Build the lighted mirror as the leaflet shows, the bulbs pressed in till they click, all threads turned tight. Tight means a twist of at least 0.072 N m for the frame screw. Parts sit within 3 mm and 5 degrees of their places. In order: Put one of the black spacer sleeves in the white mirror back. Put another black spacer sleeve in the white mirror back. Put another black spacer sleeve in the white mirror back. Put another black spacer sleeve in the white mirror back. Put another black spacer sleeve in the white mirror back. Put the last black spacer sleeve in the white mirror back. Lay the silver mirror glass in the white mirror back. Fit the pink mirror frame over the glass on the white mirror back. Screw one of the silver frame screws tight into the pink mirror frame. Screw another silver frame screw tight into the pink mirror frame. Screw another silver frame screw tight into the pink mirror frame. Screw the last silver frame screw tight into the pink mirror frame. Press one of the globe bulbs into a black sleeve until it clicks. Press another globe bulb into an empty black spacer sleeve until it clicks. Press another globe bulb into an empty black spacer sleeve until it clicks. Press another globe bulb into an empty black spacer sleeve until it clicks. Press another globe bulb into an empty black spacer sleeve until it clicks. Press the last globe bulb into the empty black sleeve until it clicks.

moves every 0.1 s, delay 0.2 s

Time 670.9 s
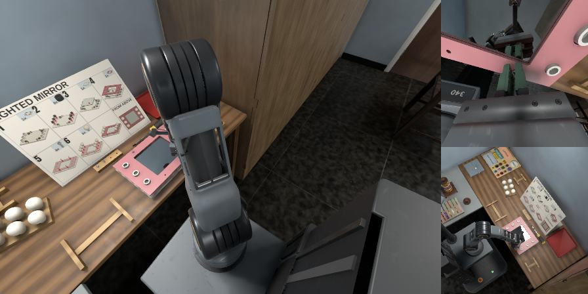C553 R462658360499600500515500599007e484542312 E445553

R500500500500562500500
R500500500500562500500
R500500500499562500500
R500500500499562500500
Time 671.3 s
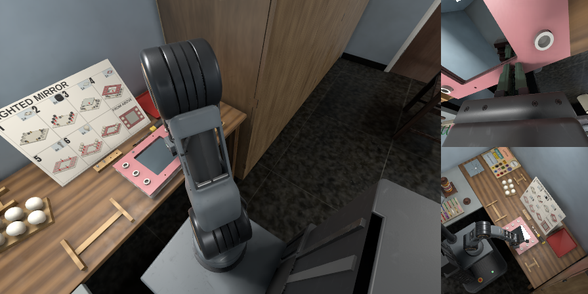C553 R462658360500600500586500551007e484542312 E445553

R500500500500562500500
R500500500500562499500
R500500500500562499500
R500500500500562500500
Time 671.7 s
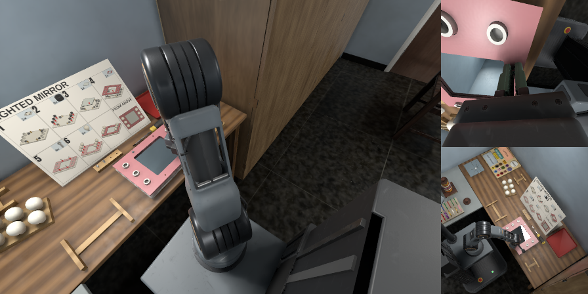C553 R462658360499600500593501464007e484542312 E445553

R500500500500562500500
R500500500500562500500
R500500500500562500500
R500500500499563499500
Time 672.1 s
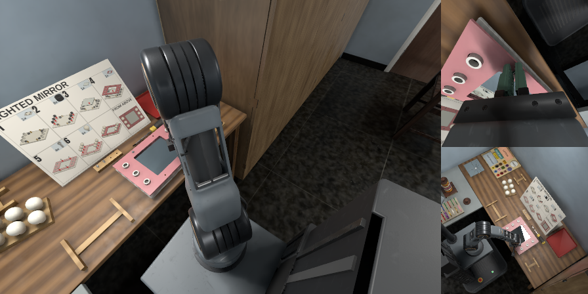C553 R462658360500600500531500405007e484542312 E445553

R500500500499560499500
R500500500500551500500
R500500500500538500510
R500500500500521500508
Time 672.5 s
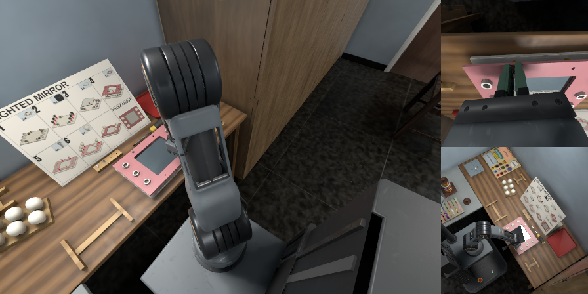C553 R462658360500600500446500416007e484542312 E445553

R500500500500508500500
hold
R500501500500497500500
R500500500500483500500
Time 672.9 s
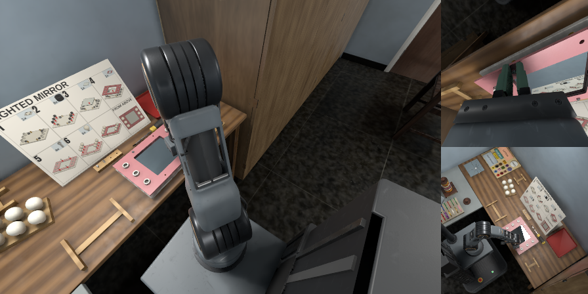C553 R462658360499600500420500440015e484542312 E445553

R500500500500467500500
R500500500500453500500
R500500500500445500500
R500500500500442501500
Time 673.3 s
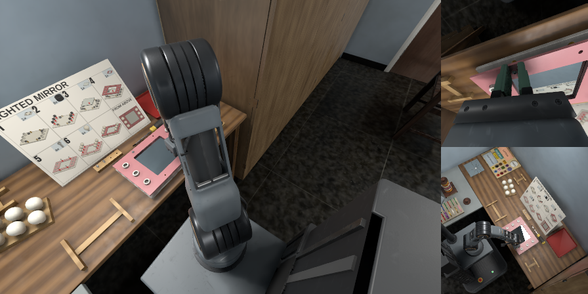C553 R462658360500600500436500423015e484542312 E445553

R500500500500442501500
R500500500501441501500
R500500500501441500500
R500500500500441500500
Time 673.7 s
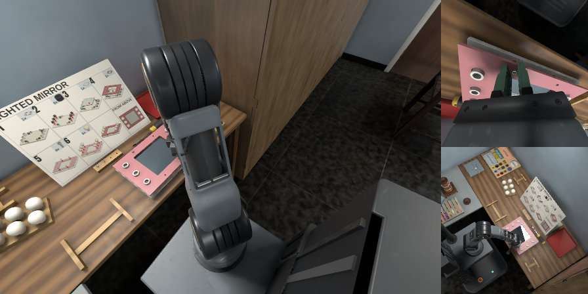C553 R462658360500600500511500401015e484542312 E445553

R500500500500440500500
R500500500500441501500
R500500500500441501500
R500500500500441500500
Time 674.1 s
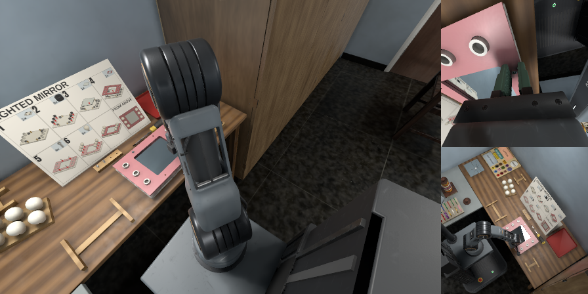C553 R462658360500600500582500443015e484542312 E445553

R500500500500441500500
R500499500500440500500
R500500500500440501500
R500500500500440501500
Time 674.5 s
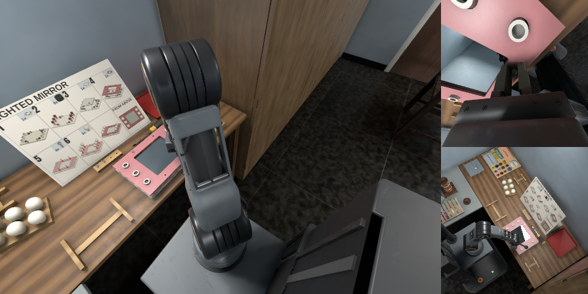C553 R462658360500600500597500523015e484542312 E445553

R500500500501441500500
R500500500501441500500
R500500500500443500485
R500500500500452501500
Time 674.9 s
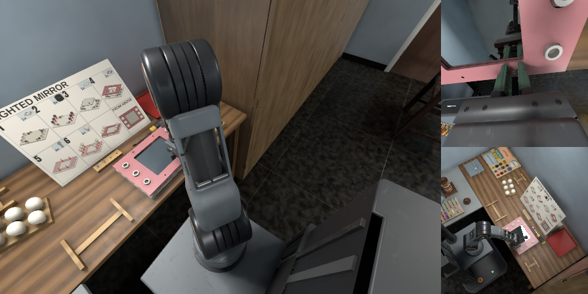C553 R462658360500600500546500589015e484542312 E445553

R500500500500464501500
R500500500500480500500
hold
R500500500500498500500
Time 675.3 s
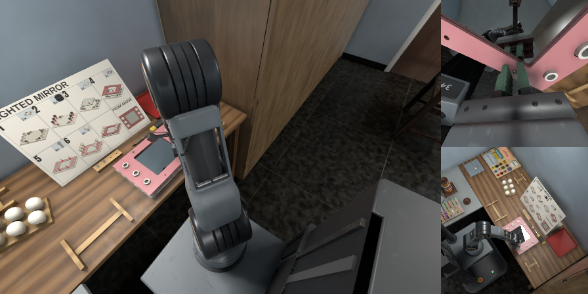C553 R462658360499600500478500598009e484542312 E445553

hold
hold
hold
R500500500500517500500
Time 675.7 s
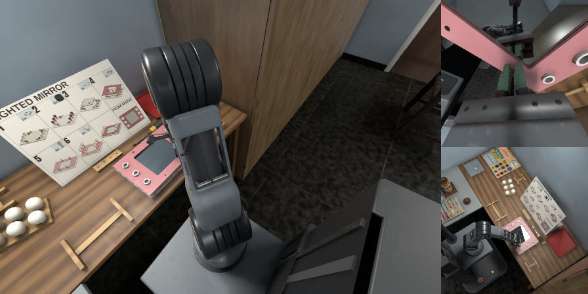C553 R462658360499600500471500596007e484542312 E445553

R500500500500535500500
R500500500500548500500
R500500500499555499500
R500500500499558499500
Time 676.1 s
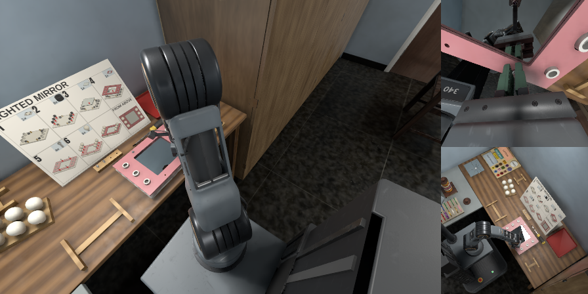C553 R462658360499600500503500600007e484542312 E445553

R500500500500559500500
R500500500500560500500
R500500500500560500500
R500500500499559499500
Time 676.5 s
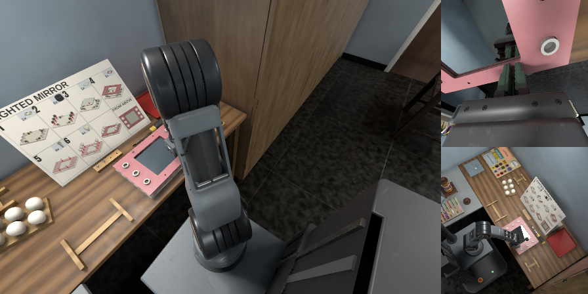C553 R462658360499600500576500565007e484542312 E445553

R500500500499559500500
R500500500500559500500
R500500500500557499500
R500500500500495500500
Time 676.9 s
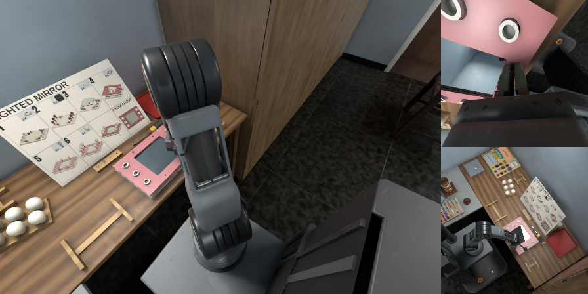C553 R462658360499600500599501486007e484542312 E445553

hold
hold
hold
hold
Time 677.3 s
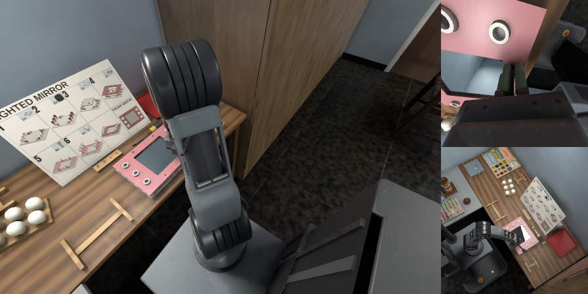C553 R462658360499600500598501480007e484542312 E445553

R500500500500517500500
R500500500500534499500
R500500499500547499500
R500500499500552499500
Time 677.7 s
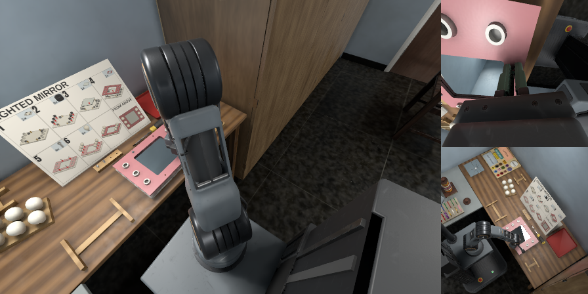C553 R462658360499600500594501465007e484542312 E445553

R500500500500556500500
R500500500500557500500
R500500500500557500500
R500500500500555499500
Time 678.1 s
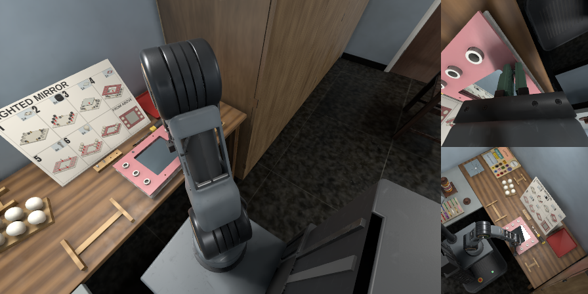C553 R462658360500600500545500411007e484542312 E445553

R500500500499551500500
R500500500500544500500
R500500500500527500500
hold
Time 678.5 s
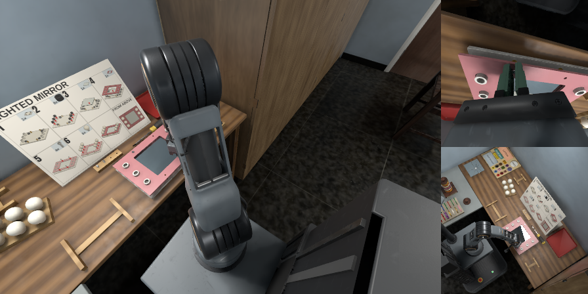C553 R462658360500600500471500404007e484542312 E445553

R500500499
hold
R500500499500501500510
hold
hold
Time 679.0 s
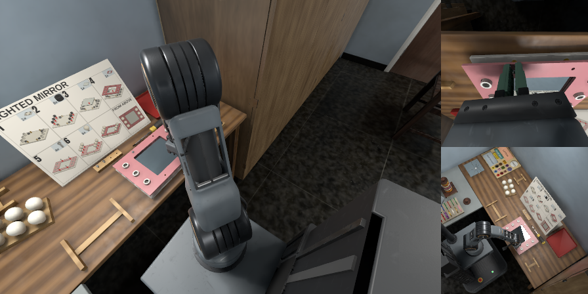C553 R462658360500600500457500410007e484542312 E445553

R500500500
R500499501
R500491500500499500500
R498483500500497500500
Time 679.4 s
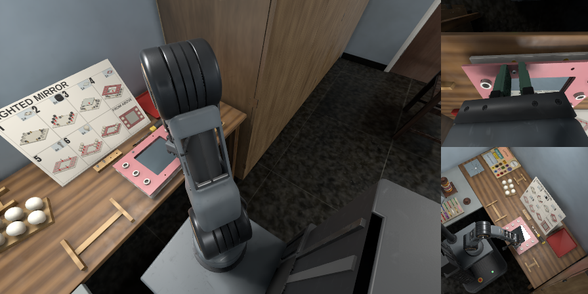C553 R462658360500600500456500410017e484542312 E445553

R490481499500489500500
R481484499500480500500
R473489498500471500500
R468492497500466500500
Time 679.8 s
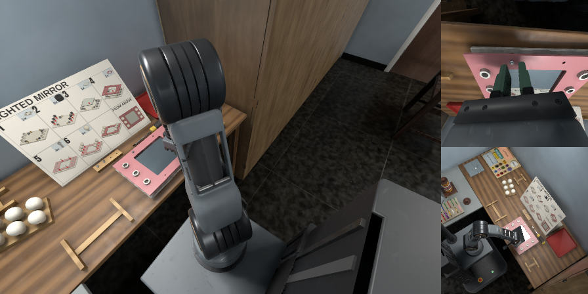C553 R459652360500600500466500406017e485540308 E445553

R465493496500464500500
R465494496499463500500
R466495496499463501500
R466496497500464501500
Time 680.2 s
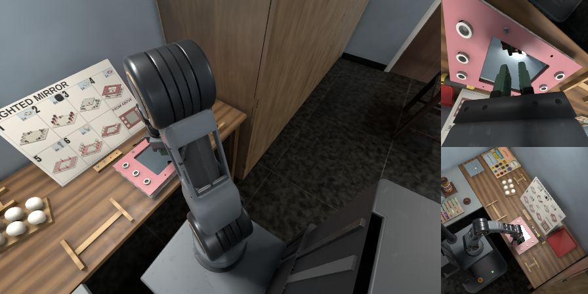C553 R446648358500600501514501401017e481540307 E445553

R466497497500464501500
R465498496500463501500
R465499496500463501500
R465499496500463500500
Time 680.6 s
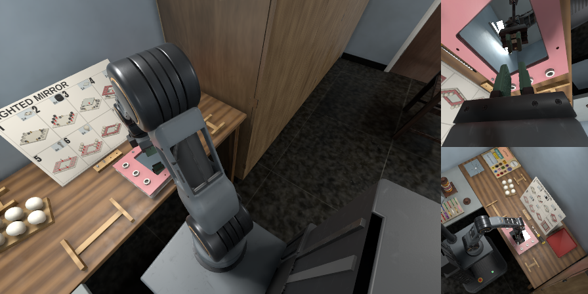C553 R431646357500600500563500422017e475542308 E445553

R465500497500463500500
R466500497500464501500
R466501496500464501500
R466502496500463501500
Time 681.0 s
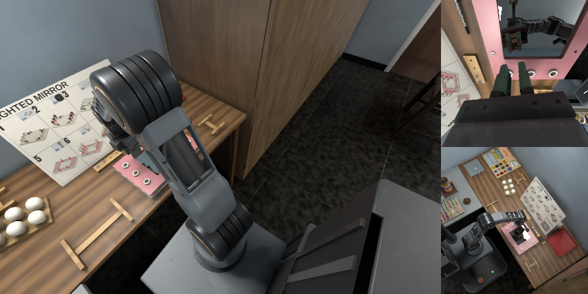C553 R417646355500600500594500465017e468546309 E445553

R465504497499463500500
R465506497500463500500
R465509496500463500500
R466510496500463501500
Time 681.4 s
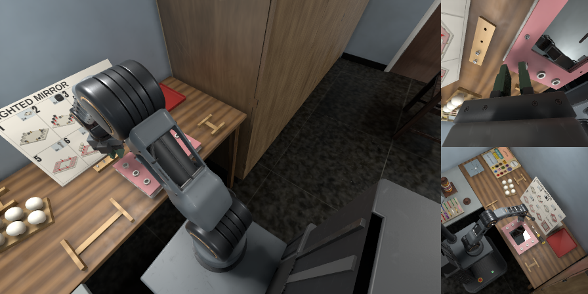C553 R402647353500600500599500517017e460550311 E445553

R466511497500463501500
R466511497500464501500
R469511496500467501500
R475510497500473500500
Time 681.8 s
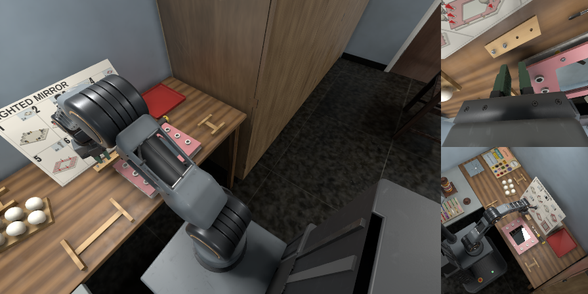C553 R388651352500600500576500565017e451558312 E445553

R484513498500482500500
R491516499500490500500
R497511500
hold
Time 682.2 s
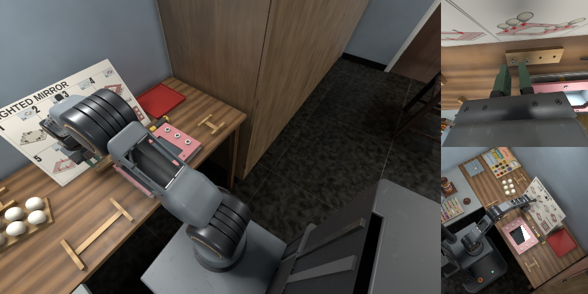C553 R379656350501600500550500587017e443566313 E445553

hold
R500504500
R500508500500500501500
R501510500
R501508500
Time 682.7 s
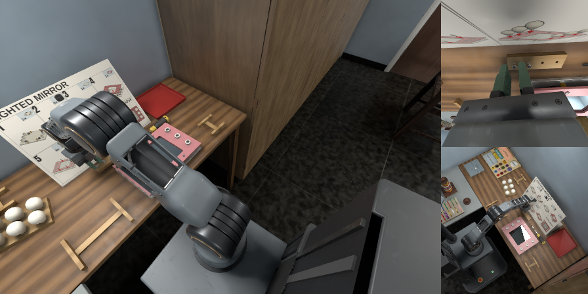C553 R378659350500600500548500588017e442567314 E445553

R500505500
hold
hold
R500500500500500500483
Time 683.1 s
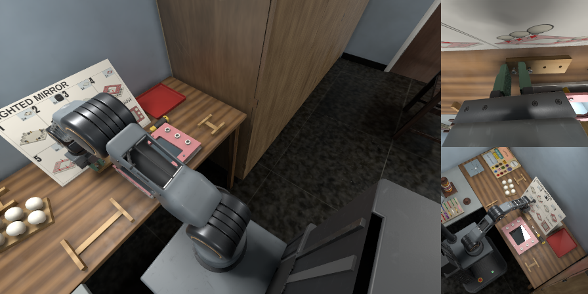C553 R378662350499600500548500588017e441569314 E445553

hold
hold
hold
hold
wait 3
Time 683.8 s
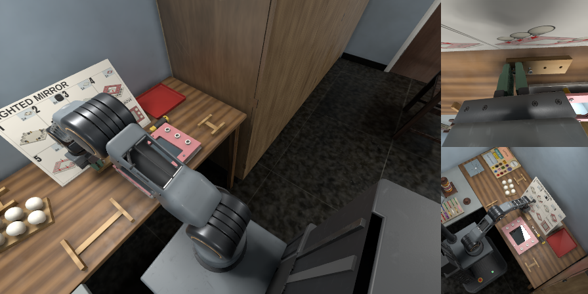C553 R378662350499600500548500588008e441569314 E445553

R500491500
R502482501500498500500
R507477505500490500500
R513478509500481500500
R519479514500472500500
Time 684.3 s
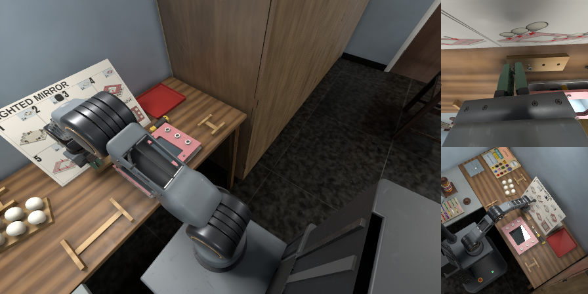C553 R378659350499600500547500588007e442567314 E445553

R522480516500467500500
R524482517499465500500
R524484517500464500500
R524487517500464500500
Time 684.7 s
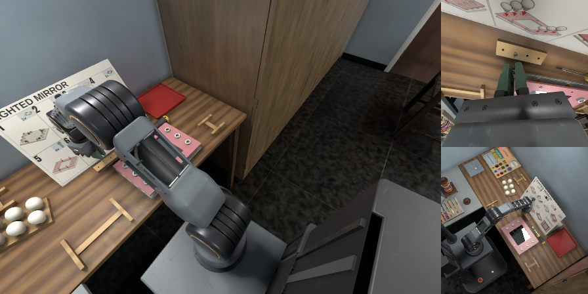C553 R385650356499600500513500599007e448561314 E445553

R523491517500464500500
R524495517500463500500
R524498517500464500500
R525500517500464500500
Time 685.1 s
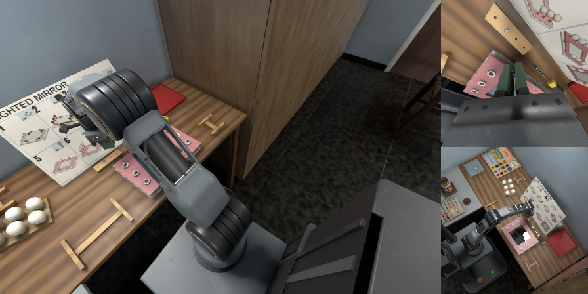C553 R395644363500600499462500593007e455557316 E445553

R524500517500463501500
R524501517500463501500
R524502517501464500500
R524504517501464500500
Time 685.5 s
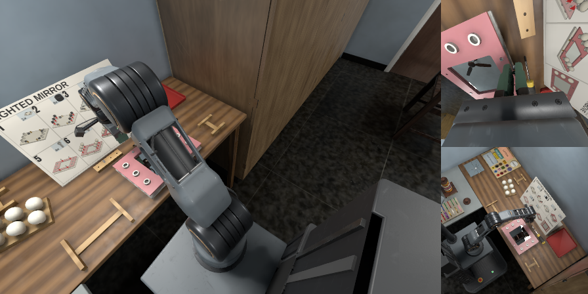C553 R406644370500600499421500561007e460555318 E445553

R524505517500464500500
R524507517500464501500
R523508517500465501500
R521507515500468500500
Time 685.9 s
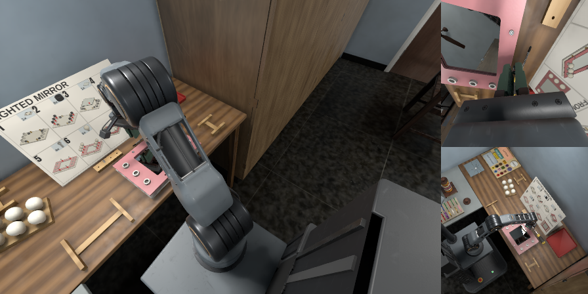C553 R416645377500600500401500514007e463554321 E445553

R518507513501473500500
R512510508501481500500
R507513504500490500500
R502509502500496500500
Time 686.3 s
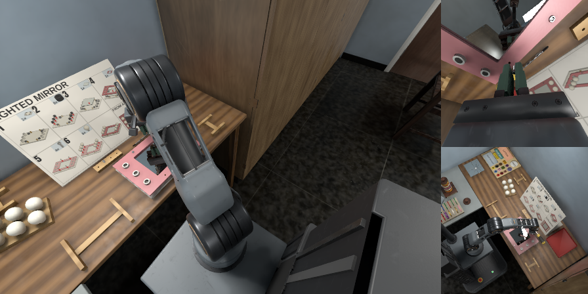C553 R424648383500600500405500469007e467555325 E445553

R500503501
hold
hold
hold
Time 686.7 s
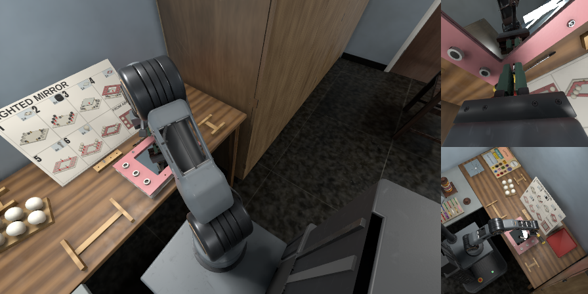C553 R426652385500600500408500460007e466556326 E445553

hold
R500501500
R500503501
R500504502
R500504501
R500503500
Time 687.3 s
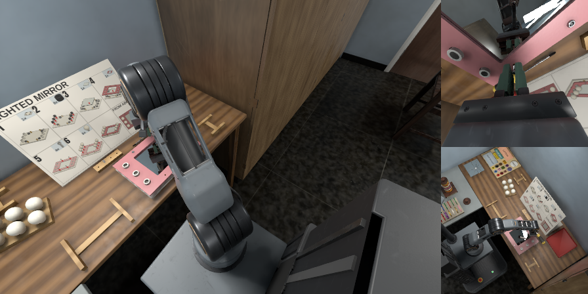C553 R426652385500600500408500460007e466556327 E445553

R500503500
R500503500
R500503500
R500502500
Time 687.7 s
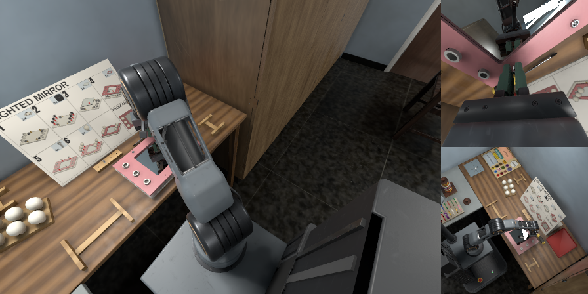C553 R426654385500600500408500460007e466557327 E445553

R500502500
R500502500
R500502500
R500502500
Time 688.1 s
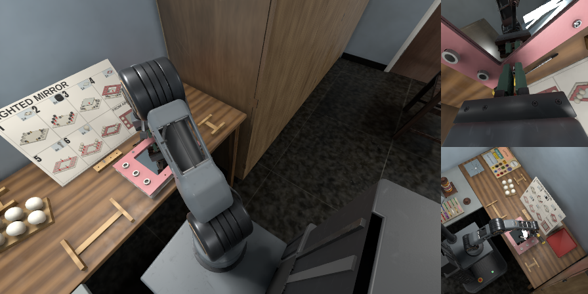C553 R426655385500600500408500460007e466558328 E445553

R500504500
R500505500
R500504500
R500503500
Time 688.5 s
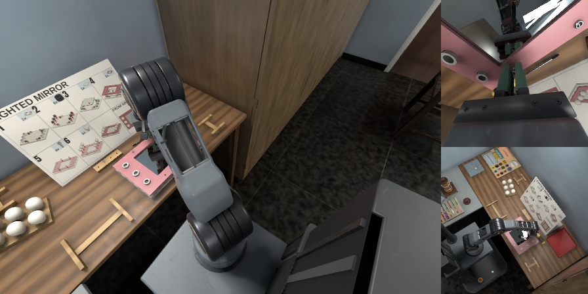C553 R426656385500600500408500460007e465558328 E445553

R500500500
hold
hold
hold
hold
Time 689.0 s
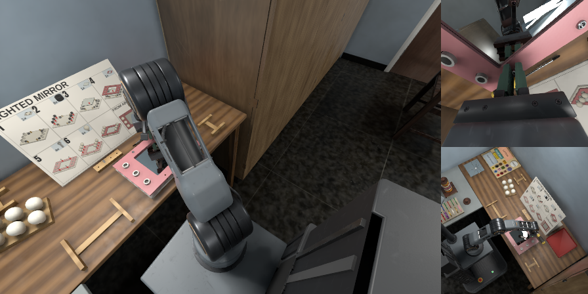C553 R426657385500600500408500460007e465558328 E445553

hold
R500500500500517500500
R500500500500536499500
R500500500500550499500
R500500500500557499500
R500500500500561499500
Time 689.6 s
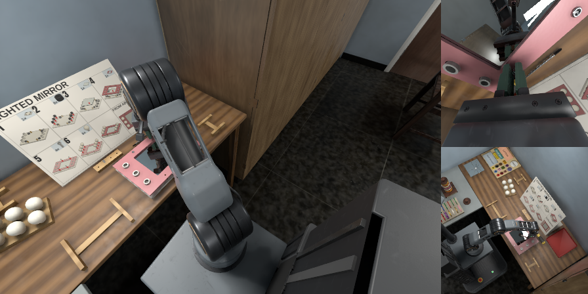C553 R426657385500600500401500483007e465558328 E445553

R500500500499562499500
R500500500499562500500
R500500500500562500500
R500500500500562499500
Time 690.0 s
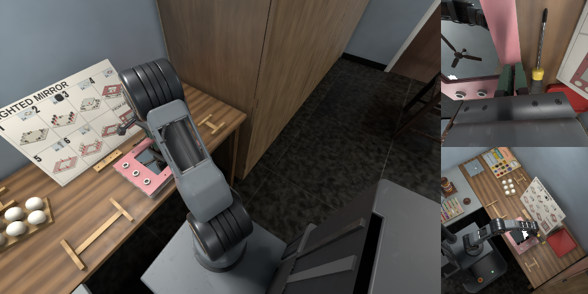C553 R426657385500600500422500562007e465559328 E445553

R500500499500562499500
R500500499500561499500
R500500499499562499500
R500500499499562500500
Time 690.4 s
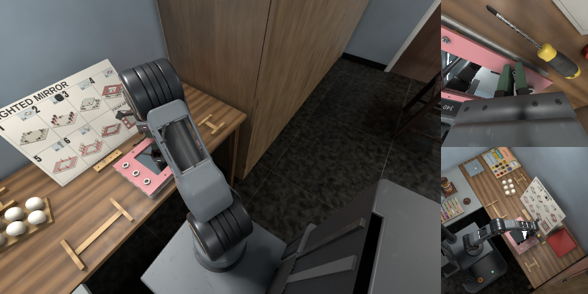C553 R426657385500600500499500600007e465558328 E445553

R500500499500562500500
R500500499500562499500
R500500499499562499500
R500500499499562500500
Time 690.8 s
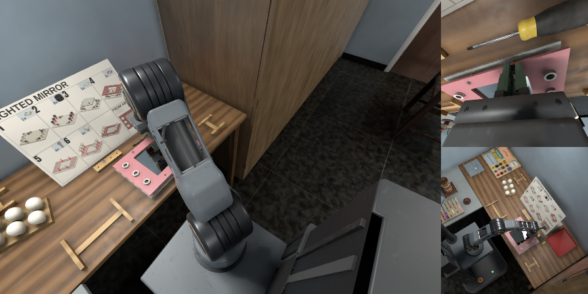C553 R426657385500600500577500564007e465558328 E445553

R500500499500562500500
R500500499500562499500
R500500499499562499500
R500500499499561500500
